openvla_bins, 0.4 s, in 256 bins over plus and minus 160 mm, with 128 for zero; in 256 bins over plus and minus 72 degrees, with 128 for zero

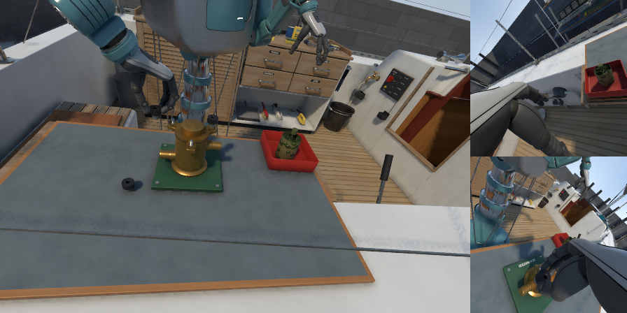R -188 -115 512, -19 76 63, 82 -23 53, 19, tips 14 30 124, 24 64 125, 6 64 125. L 258 -369 804, -19 75 63, -73 -54 43, 96, tips 15 12 123, 21 -106 124, 4 -106 125. Base. Camera 464, 19 -75 -63

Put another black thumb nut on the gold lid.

151 111 133 139 86 93 11 128 128 128 128 128 128 128 128 128 128 128 128 128 128 128 255 128 128 128 128 128 128 128 128 128 128 128 128
